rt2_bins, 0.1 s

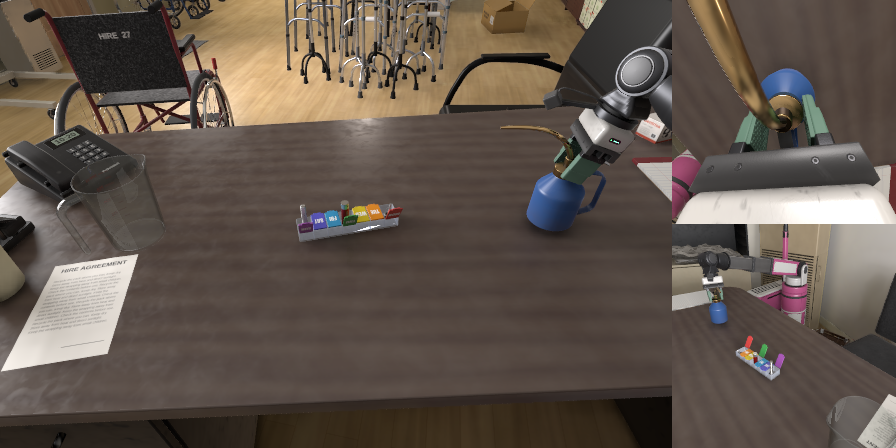R 80 -846 139, 31 -13 -94, -39 -92 0, 43. Camera 619 -332 559, -13 -75 -65, -97 22 -5

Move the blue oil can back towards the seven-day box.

0 140 138 129 128 126 139 155
